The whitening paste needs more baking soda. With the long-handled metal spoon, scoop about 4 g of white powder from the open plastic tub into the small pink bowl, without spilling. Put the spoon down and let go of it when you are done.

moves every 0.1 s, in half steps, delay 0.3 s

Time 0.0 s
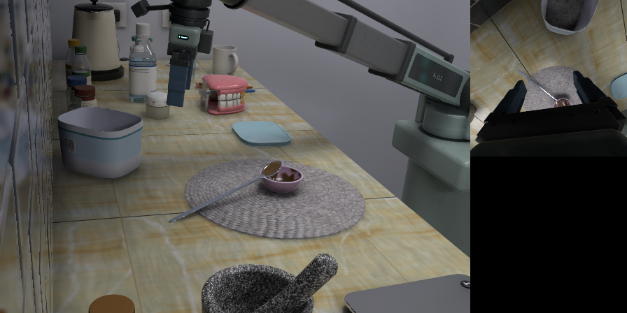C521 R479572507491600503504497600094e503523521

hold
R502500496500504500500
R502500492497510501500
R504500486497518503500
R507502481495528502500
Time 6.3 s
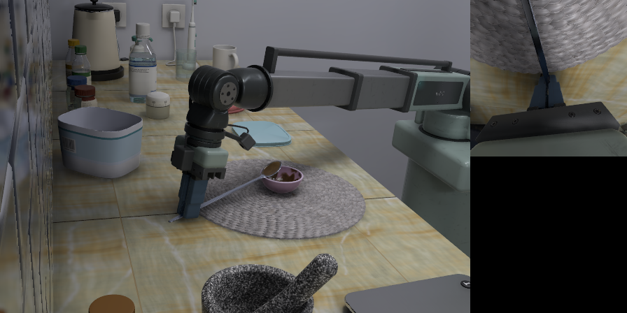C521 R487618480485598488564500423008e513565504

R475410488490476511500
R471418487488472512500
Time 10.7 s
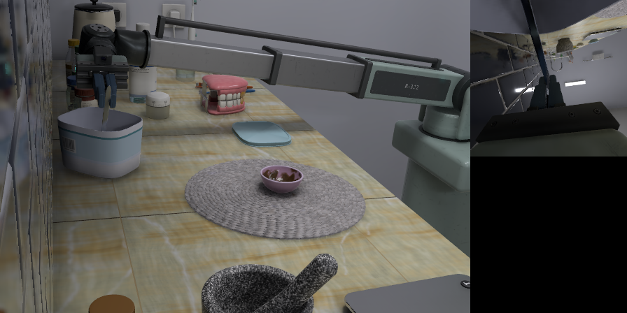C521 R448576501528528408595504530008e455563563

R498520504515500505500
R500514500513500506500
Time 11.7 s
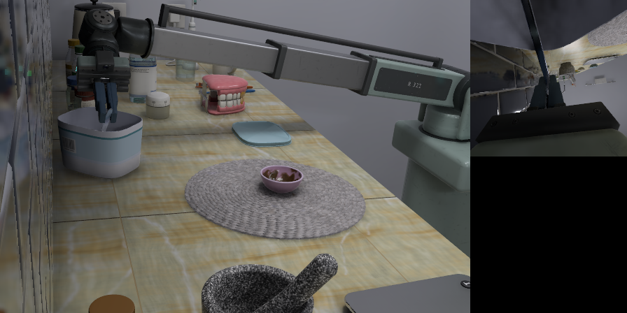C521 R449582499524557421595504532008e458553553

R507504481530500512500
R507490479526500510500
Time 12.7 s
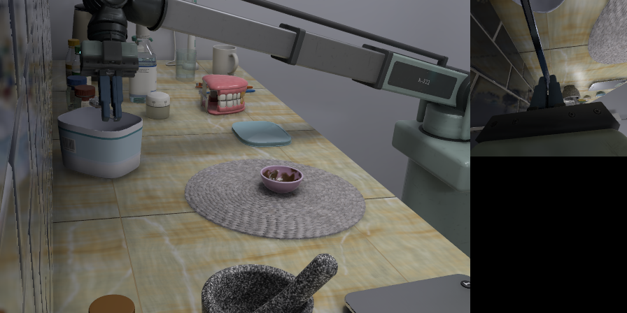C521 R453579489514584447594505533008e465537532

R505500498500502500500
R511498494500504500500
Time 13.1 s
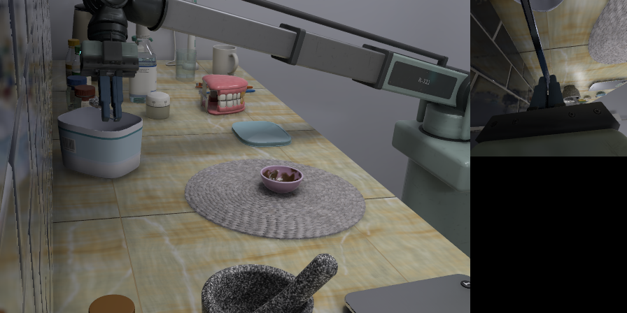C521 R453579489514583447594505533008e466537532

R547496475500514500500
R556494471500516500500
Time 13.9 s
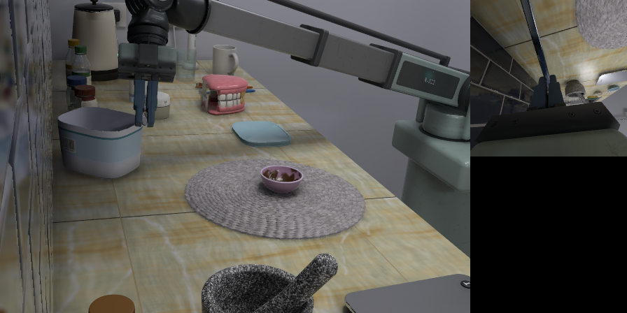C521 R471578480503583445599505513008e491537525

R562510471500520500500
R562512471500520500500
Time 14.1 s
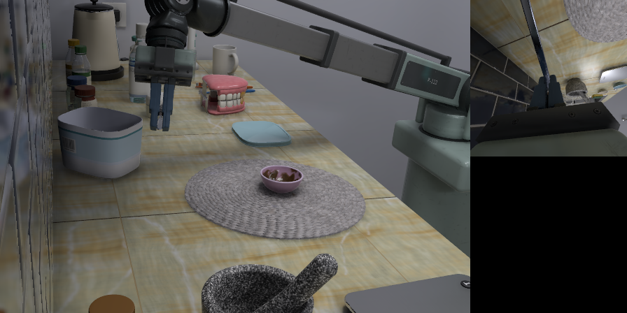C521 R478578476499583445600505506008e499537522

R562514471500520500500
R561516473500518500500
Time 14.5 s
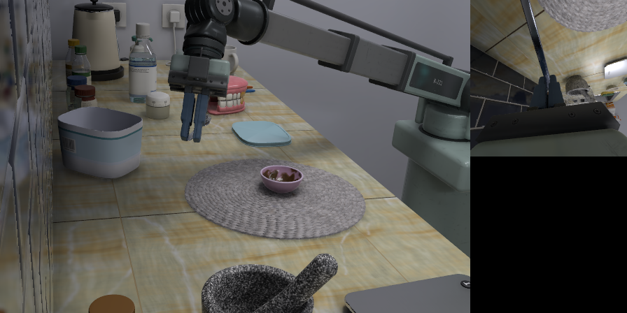C521 R491580470491583445599505491008e516539517

R554520479497518501500
R551522480496516500500
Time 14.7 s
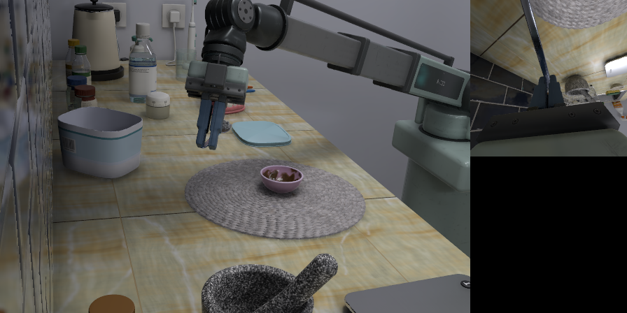C521 R499582466486583446598505483008e524542515

R542520484495514502500
R535518487495510502500
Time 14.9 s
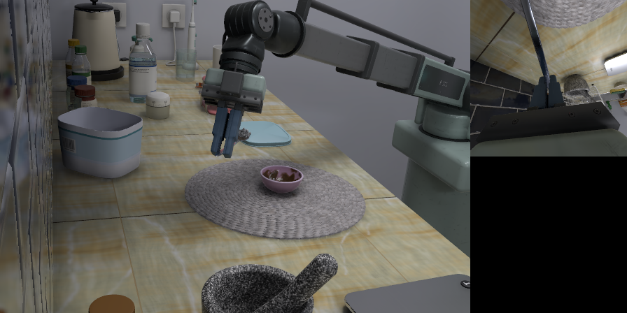C521 R504584464483582446597505478008e532544513

R524514491496506500500
R511510494497504501500
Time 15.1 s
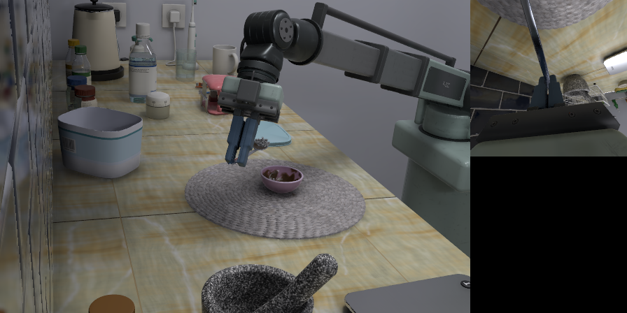C521 R509587462479581445595505471008e538547512

R504504500
hold
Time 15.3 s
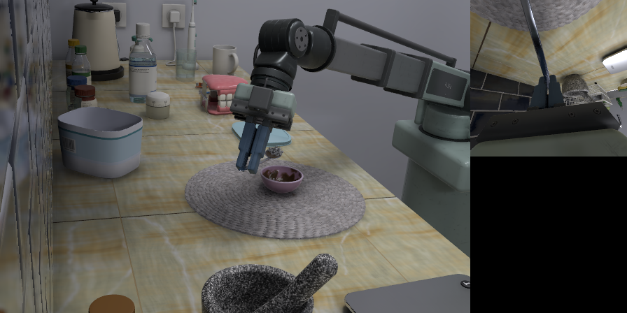C521 R512588461477580444595505468008e541549511

hold
hold
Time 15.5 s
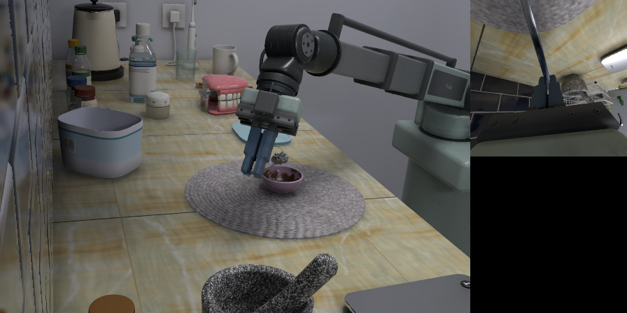C521 R513589461476579444594505467008e542549511

hold
hold
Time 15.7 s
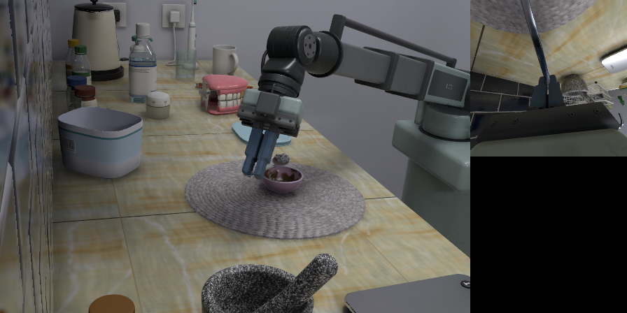C521 R513589461476579444594505467008e542549512

R502492501495500502500
R503482503488500503500
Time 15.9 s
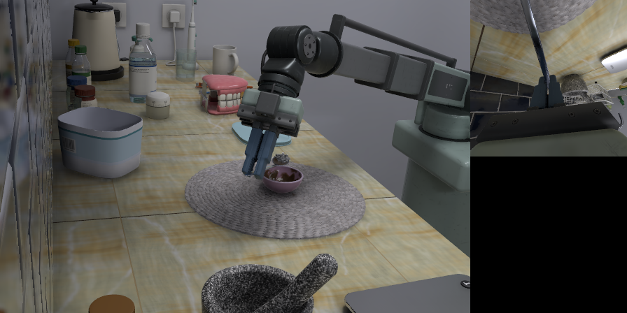C521 R513589461476579444594505467008e542549512

R504468511477500507500
R503458517471500511500
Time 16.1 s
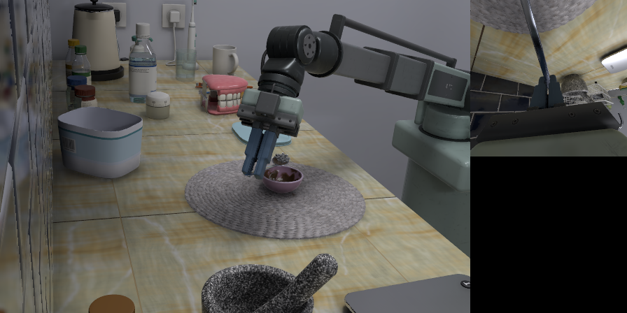C521 R513589461476579444594505467008e543549512

R507452523466500511500
R509452524466500511500
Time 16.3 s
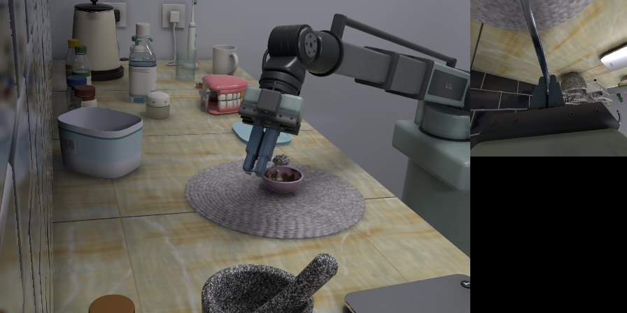C521 R513586461475575439594505467008e544549516

R511450529464500512500
R511452534464500512500
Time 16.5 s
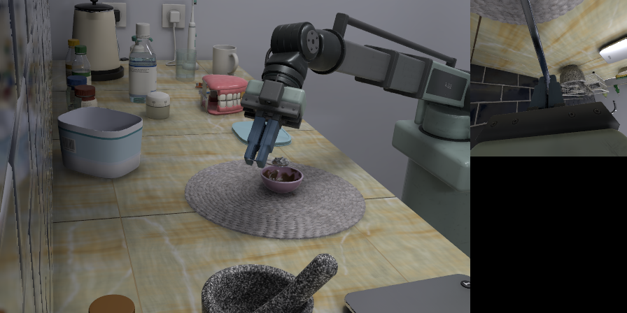C521 R514580464471564429594505466008e547550523

R513456539465500513500
R515460540466500511500
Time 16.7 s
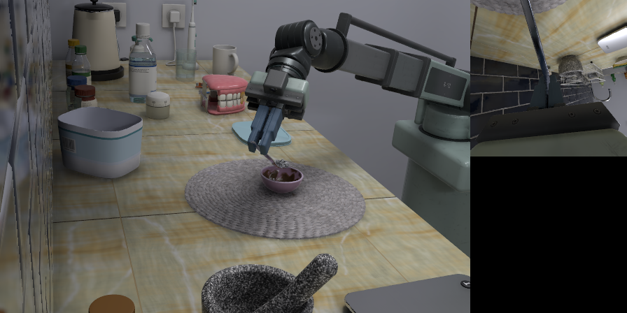C521 R515576466469556423594504466008e549551530

R515462544465500510500
R515464549464500512500
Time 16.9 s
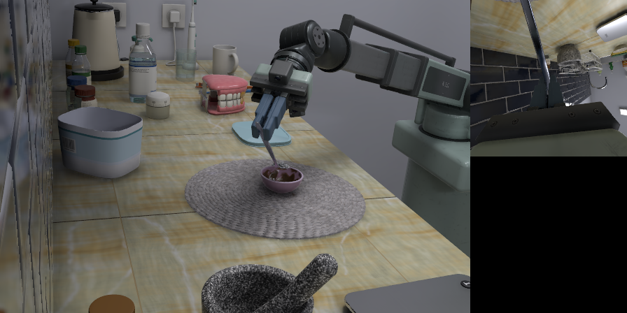C521 R516571470467544416594504465008e552553537

R516466551465500513500
R518468552466500511500
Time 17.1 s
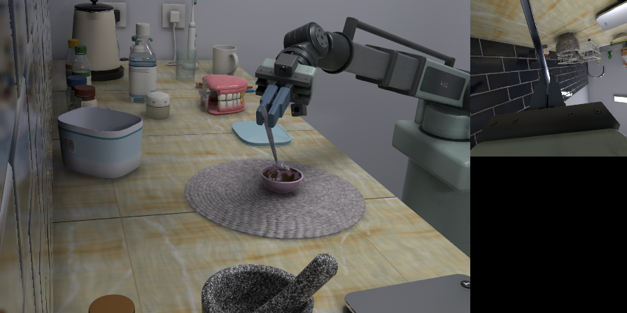C521 R518567475466532412593503465008e555556545

R519470555466500511500
R519472555468500512500
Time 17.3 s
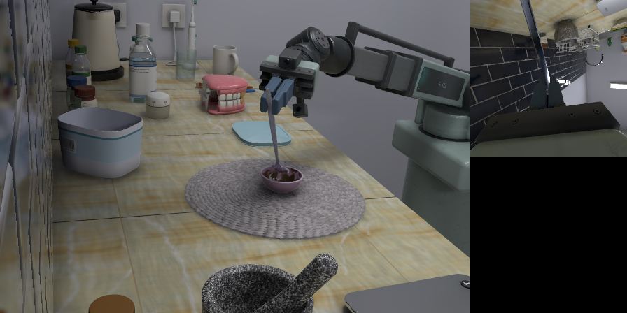C521 R520562482464514408593503464008e558560551

R515480544474500508500
R509488528482500505500
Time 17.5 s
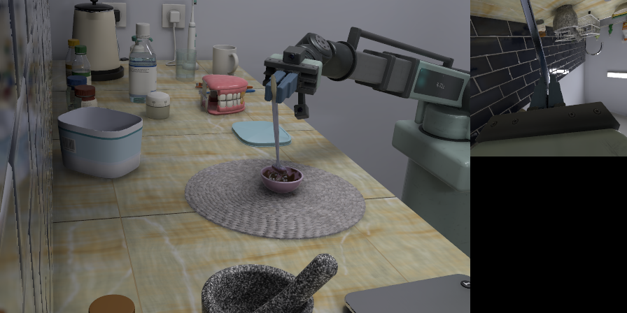C521 R521560486464505407593502464008e560564558

R505494513
hold
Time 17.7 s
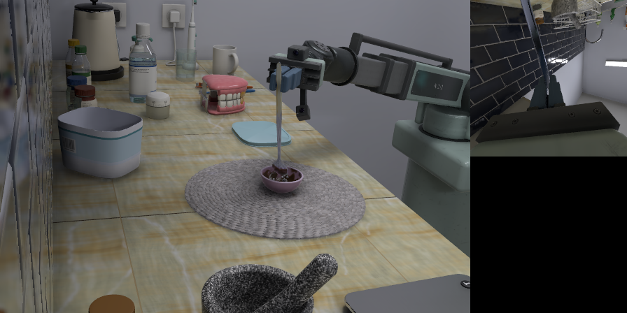C521 R523557492464493407593502464008e562567562

hold
hold
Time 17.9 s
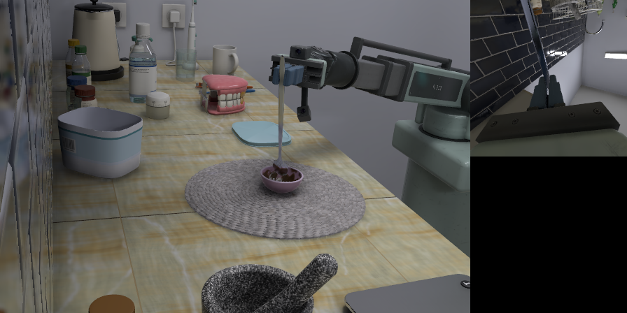C521 R524556494464487408593501463008e563569564

hold
hold
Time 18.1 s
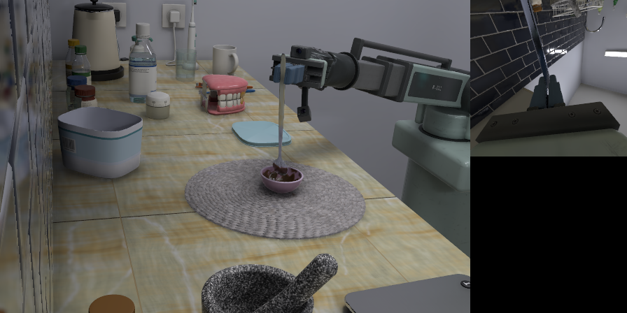C521 R524556494464487408593501463008e563568564

hold
hold
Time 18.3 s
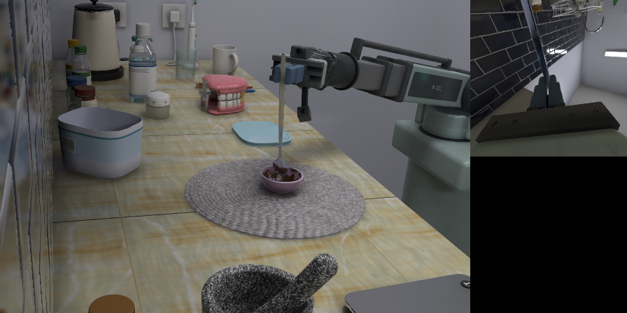C521 R524556494464487408593501463008e563568564

hold
hold
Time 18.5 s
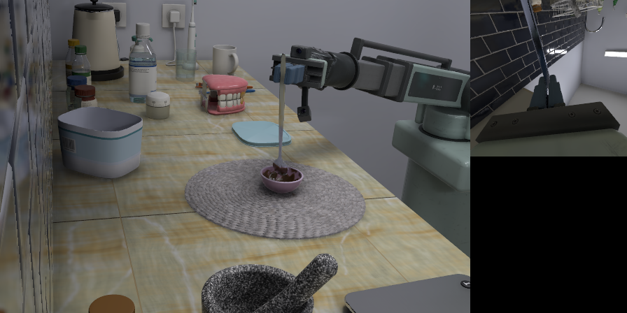C521 R524556494464487408593501463008e563568564

hold
hold
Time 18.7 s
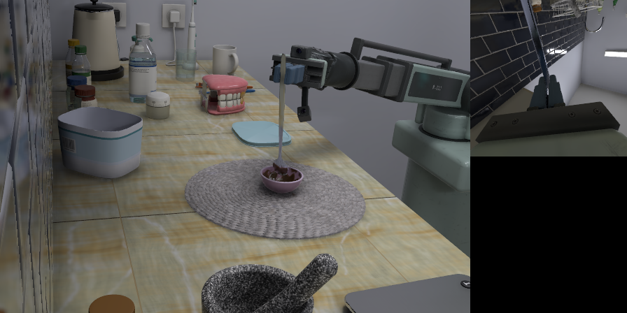C521 R524556494464487408593501463008e563568564

hold
hold
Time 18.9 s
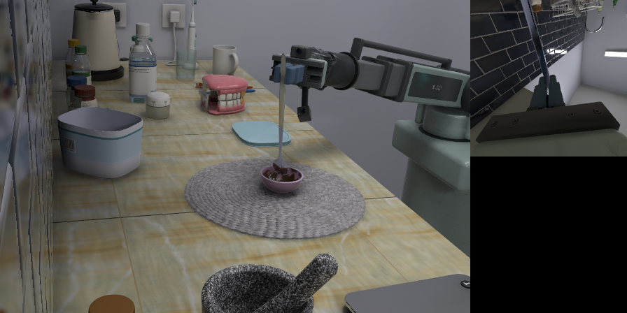C521 R524556494464487408593501463008e563568564

hold
hold
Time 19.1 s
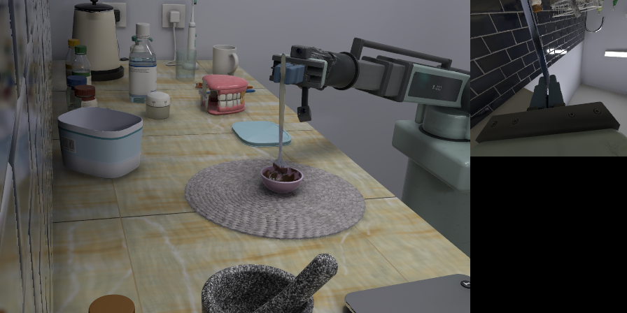C521 R524556494464487408593501463008e563568564

hold
hold
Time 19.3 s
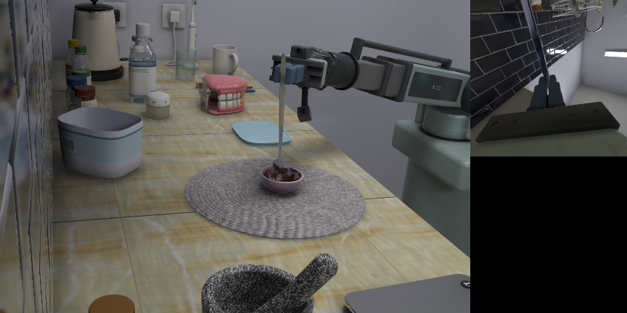C521 R524556494464487408593501463008e563568564

hold
hold
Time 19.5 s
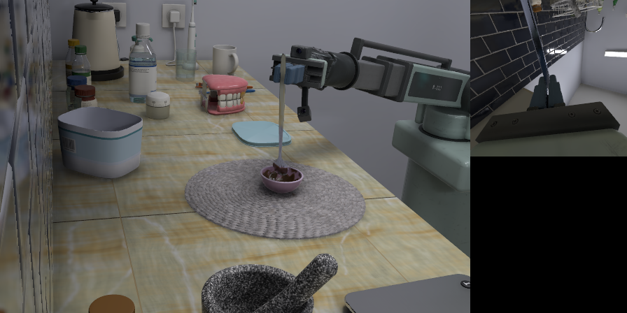C521 R524556494464487408593501463008e563568564

hold
hold
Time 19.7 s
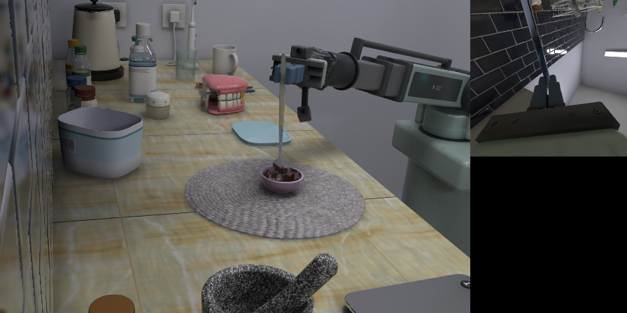C521 R524556494464487408593501463008e563568564

hold
hold
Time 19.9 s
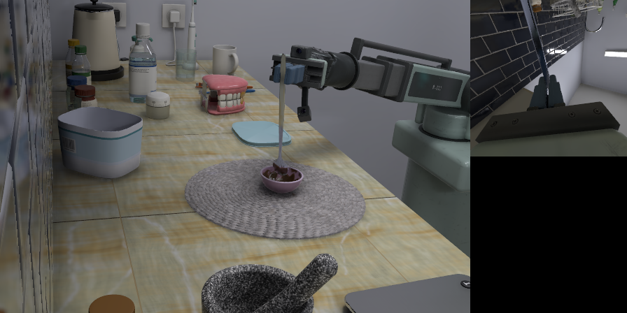C521 R524556494464487408593501463008e563568564

hold
hold
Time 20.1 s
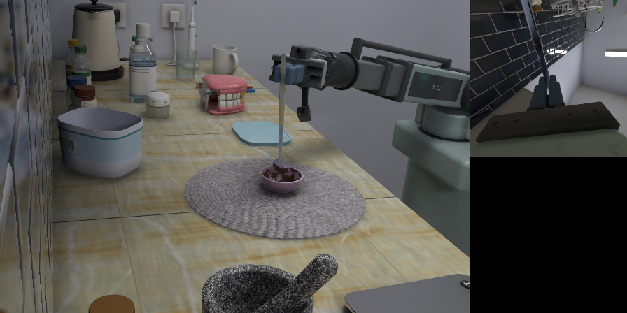C521 R524556494464487408593501463008e563568564

hold
hold
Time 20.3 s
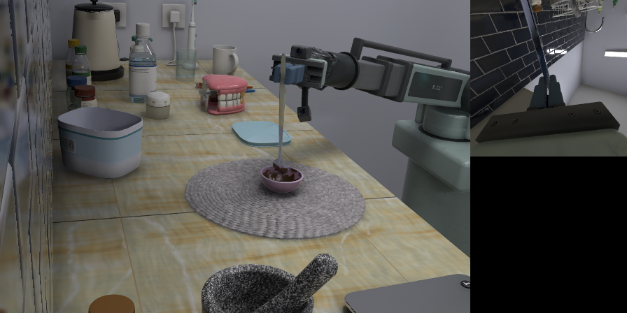C521 R524556494464487408593501463008e563568564

hold
hold
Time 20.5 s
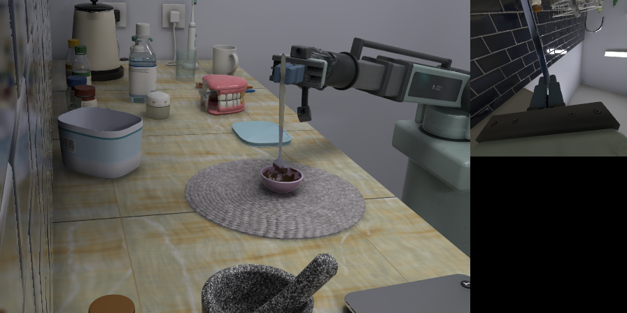C521 R524556494464487408593501463008e563568564

hold
hold
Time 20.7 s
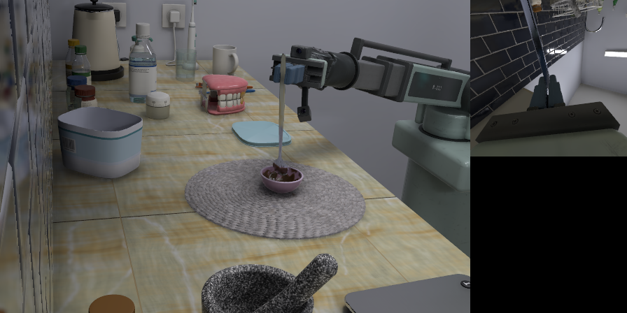C521 R524556494464487408593501463008e563568564

hold
hold
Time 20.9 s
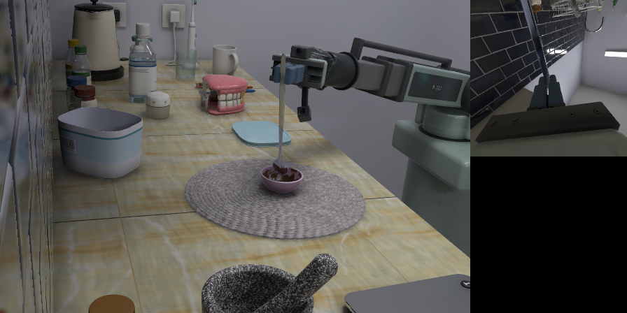C521 R524556494464487408593501463008e563568564

hold
hold
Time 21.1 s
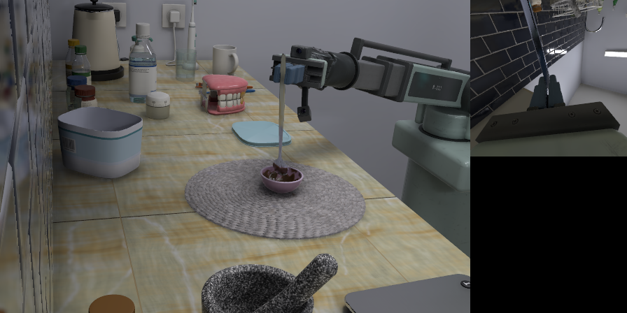C521 R524556494464487408593501463008e563568564

R497494492505500498500
R491488481511502496500
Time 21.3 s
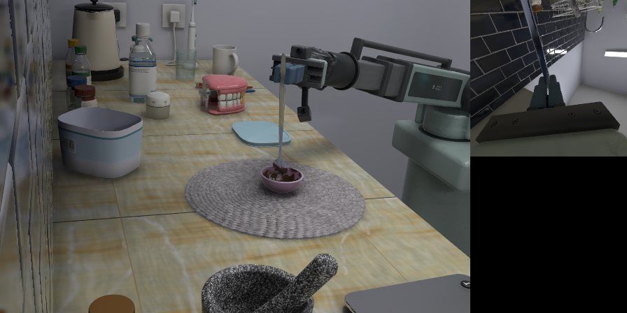C521 R524556494464487408593501463008e563568564

R483492466519506493500
R475502455527508490500
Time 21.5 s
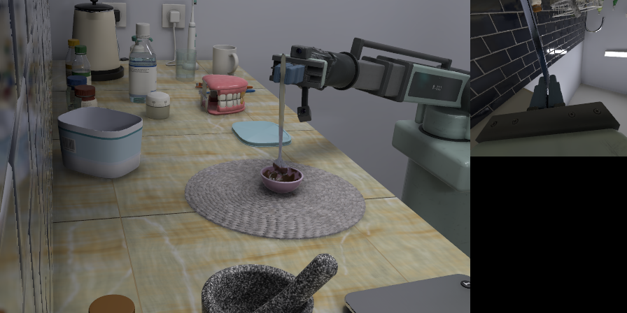C521 R524556494464489407593501464008e563567563

R470510451530510487500
R467518452533512487500
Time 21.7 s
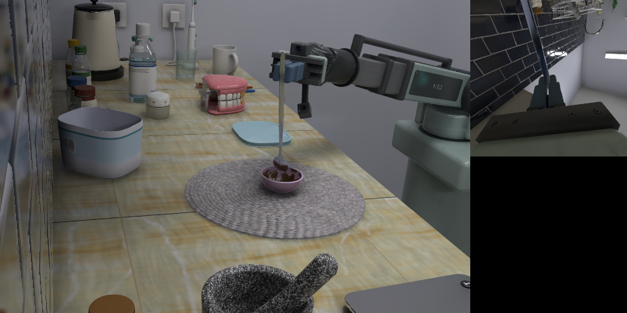C521 R523555491463493407593501463008e562563560

R466524455534512485500
R463528461534512485500
